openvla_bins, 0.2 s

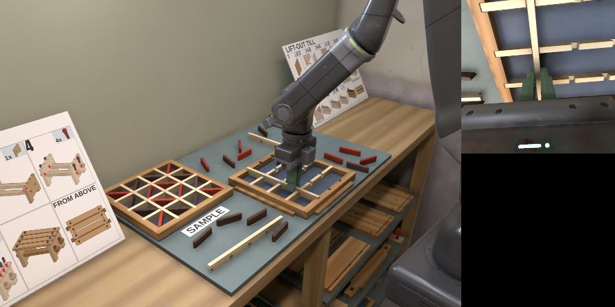R 155 79 1010, 2 89 46, 67 -35 66, 7. Base. Camera 575, -1 -89 -46

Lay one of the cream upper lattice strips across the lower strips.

128 132 130 128 128 128 0 128 128 128
